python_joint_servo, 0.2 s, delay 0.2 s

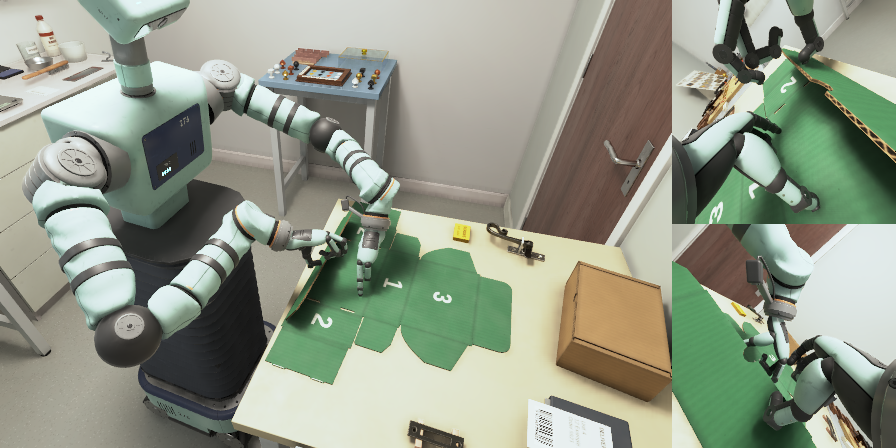R joints 56 45 -65 126 25 -88 101, 485 -45 71, 47 13 -87, 82 29 49, 27, tips 11 13 90, 13 68 91, 5 37 63. L joints 69 27 -54 70 104 -72 -16, 550 -5 10, 0 0 -100, -17 99 0, 63, tips 13 12 102, 14 -91 103, 5 -37 63. Torso joints 239. Base. Camera 700 -616 677, -26 73 -63, 94 35 1
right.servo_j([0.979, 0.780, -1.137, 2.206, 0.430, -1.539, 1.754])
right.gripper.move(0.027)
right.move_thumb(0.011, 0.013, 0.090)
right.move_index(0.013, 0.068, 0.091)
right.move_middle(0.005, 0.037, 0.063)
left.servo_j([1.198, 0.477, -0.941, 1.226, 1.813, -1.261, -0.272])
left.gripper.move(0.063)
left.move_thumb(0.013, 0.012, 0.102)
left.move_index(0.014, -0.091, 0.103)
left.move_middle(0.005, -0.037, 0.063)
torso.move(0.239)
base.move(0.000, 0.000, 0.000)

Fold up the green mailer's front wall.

right.servo_j([0.971, 0.866, -1.153, 2.165, 0.357, -1.382, 1.740])
right.gripper.move(0.029)
right.move_thumb(0.011, 0.011, 0.090)
right.move_index(0.013, 0.069, 0.092)
left.servo_j([1.179, 0.464, -0.943, 1.206, 1.802, -1.243, -0.298])
left.gripper.move(0.048)
left.move_thumb(0.016, 0.005, 0.104)
left.move_index(0.015, -0.082, 0.106)
torso.move(0.238)
